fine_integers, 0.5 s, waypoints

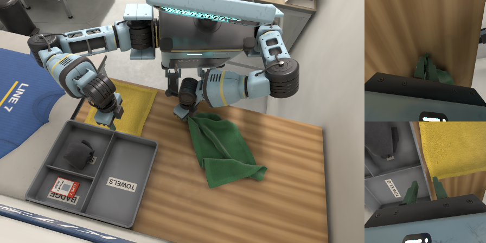R 403 -352 943, 0 0 -100, -95 32 0, 38. L 334 -75 826, -1 -1 -100, -70 72 0, 7. Base. Camera 802 -164 1698, -46 8 -89, 7 100 5
40326,-35159,94336,-18256,25531,7,3837,33361,-7505,82646,11817,-29030,52,706,0,0,0

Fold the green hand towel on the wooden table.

40329,-35153,94332,-18259,25530,7,8267,33367,-7509,82652,11797,-29042,53,7950,-2,-5,0
